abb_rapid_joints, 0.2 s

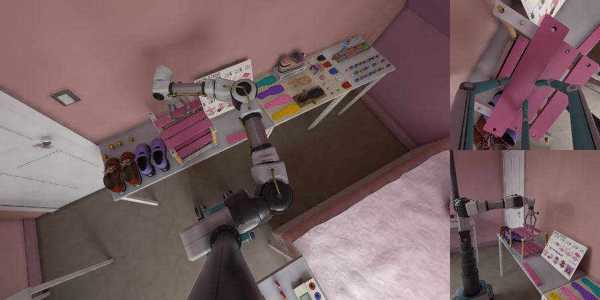R joints 98 18 -102 78 99 -82 -128, 666 -38 269, 0 1 -100, -99 -12 0, 59, tips 0 -44 199, 27 17 198, -27 17 198. Torso joints 431. Base. Camera 36 -29 1170, 32 -16 -93, -44 -90 0
MoveAbsJ [98.2,17.8,-101.7,78.1,99.3,-82.3,-128.0], vmax, fine, tool0;
g_MoveTo 58.8;
Set_thumb [0.0,-44.4,199.2];
Set_index [26.9,16.5,198.5];
Set_middle [-26.5,16.7,198.3];
Set_torso [430.8];
Set_base [0.0,0.0,0.0];

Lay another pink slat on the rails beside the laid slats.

MoveAbsJ [97.1,16.6,-102.6,77.0,98.6,-80.6,-128.0], vmax, fine, tool0;
g_MoveTo 43.9;
Set_thumb [0.0,-21.4,195.2];
Set_index [24.0,1.2,195.4];
Set_middle [-23.7,1.5,195.6];
Set_torso [431.9];
Set_base [0.0,-0.1,0.0];
